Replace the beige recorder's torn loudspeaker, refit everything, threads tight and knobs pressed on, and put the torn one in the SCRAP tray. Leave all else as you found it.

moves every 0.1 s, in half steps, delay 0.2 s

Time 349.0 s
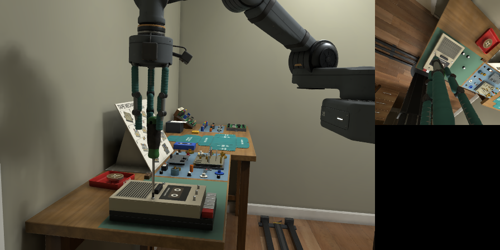C507 R477518434500600501415499553040e531435453

R502504511500618500500
R505504510500616500500
R507504509500616500500e507514509
R509504510498618499500
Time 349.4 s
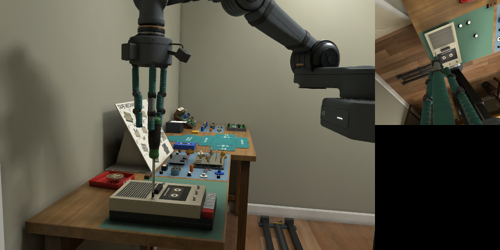C507 R477518437500600501488499599040e531437455

R511504506498618499500
R512504502498618499500
R513504499500618500500
R512504496498618499500
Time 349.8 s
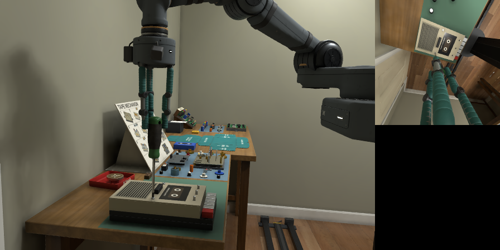C507 R479518438501600500569499572040e533439458

R510504495498618499500
R509504493498618499500
R508504490497618501500
R507504488499618502500e509530499
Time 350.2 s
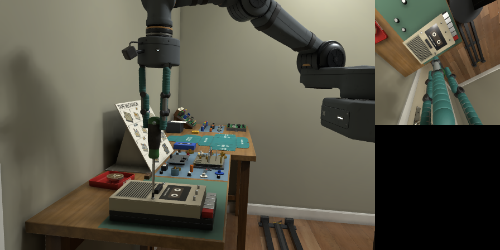C507 R482518437501600499598499480040e536440458

R503504486498618499500
R500504489498610499500
R500504494498568499500
hold
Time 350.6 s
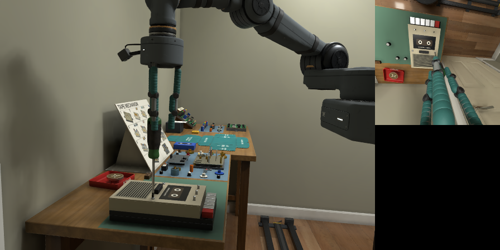C507 R483518435500600499556500417040e537444457

R501504498500504500500
hold
hold
R500496500
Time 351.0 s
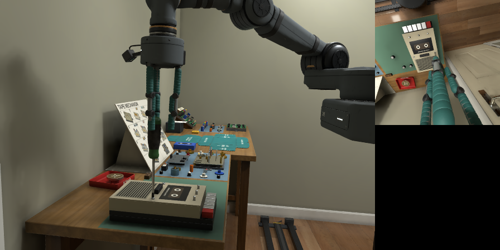C507 R483518434499600499538500408040e538445457

R501488503499492502500
R500488506499450502500
R500494511500406500500e499486508
R498498512500388500500e498488506
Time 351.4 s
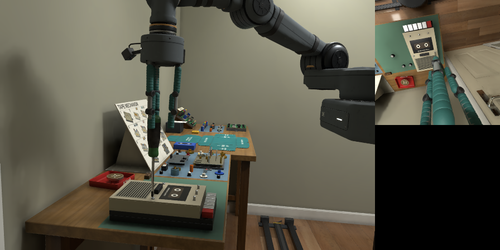C507 R483517435499600499545500411040e538444457

R494500511502386501500
R492500510502384501500
R490500509502384501500
R487500506502384501500
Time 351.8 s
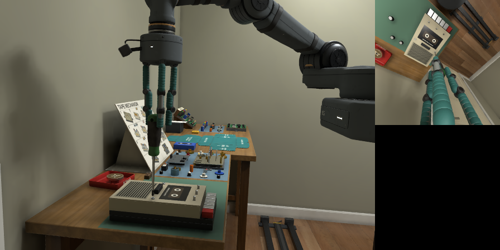C507 R482516437500600499597500475040e537441459

R486500503500384500500e484498498
R487498500500384500500
R488498498502382501500
R489500494502382501500
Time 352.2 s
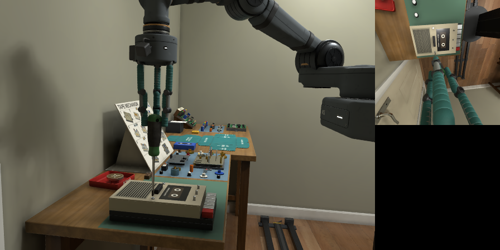C507 R479516438501600499581500559040e534439459

R490500492502384501500
R491500490500384500500e491500490
R493500489500384500500
R498498489502384501500
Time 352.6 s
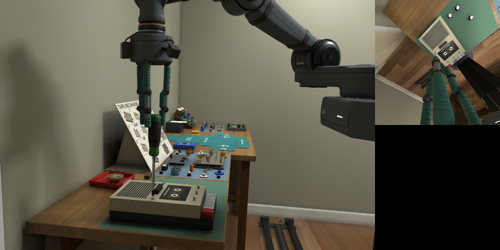C507 R477516437501600501505499600040e531436456

R500498487502384501500
R503500486502384501500
R505500487501382498500e505496493
R508498490501382498500
